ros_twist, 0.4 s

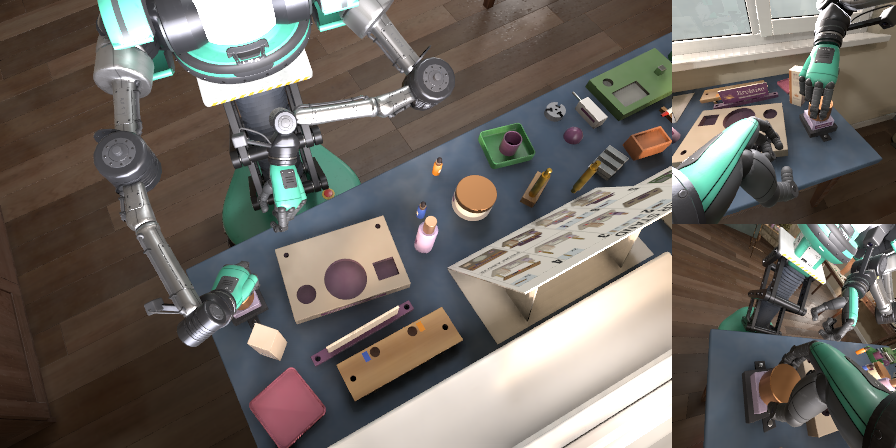R 564 -173 71, 0 -1 -100, -88 47 0, 51, tips 15 14 124, 24 80 125, 6 80 125, -10 40 62, -21 40 56. L 426 -68 86, 12 -52 -84, -98 -21 0, 16, tips 17 -25 106, 17 -68 107, 6 -44 74, -10 -40 66, -22 -39 59. Base. Camera 902 -12 1026, -40 8 -91, 30 95 -5

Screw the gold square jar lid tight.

right_twist: {linear: {x: -0.001, y: -0.001, z: -0.003}, angular: {x: -0.02, y: 0.01, z: -1.85}}
right_gripper: {position: 0.037}
right_thumb: {thumb_x: -0.005, thumb_y: -0.037, thumb_z: 0.010}
right_index: {index_x: 0.002, index_y: 0.020, index_z: 0.006}
right_middle: {middle_x: 0.000, middle_y: 0.018, middle_z: 0.006}
right_ring: {ring_x: 0.000, ring_y: 0.000, ring_z: -0.004}
right_little: {little_x: -0.002, little_y: 0.002, little_z: -0.007}
left_twist: {linear: {x: 0.000, y: 0.000, z: 0.000}, angular: {x: 0.00, y: 0.00, z: 0.00}}
left_gripper: {position: 0.016}
left_thumb: {thumb_x: 0.000, thumb_y: 0.000, thumb_z: 0.000}
left_index: {index_x: 0.000, index_y: 0.000, index_z: 0.000}
left_middle: {middle_x: 0.000, middle_y: 0.000, middle_z: 0.000}
left_ring: {ring_x: 0.000, ring_y: 0.000, ring_z: 0.000}
left_little: {little_x: 0.000, little_y: 0.000, little_z: 0.000}
cmd_vel: {linear: {x: 0.000, y: 0.000}, angular: {z: 0.000}}
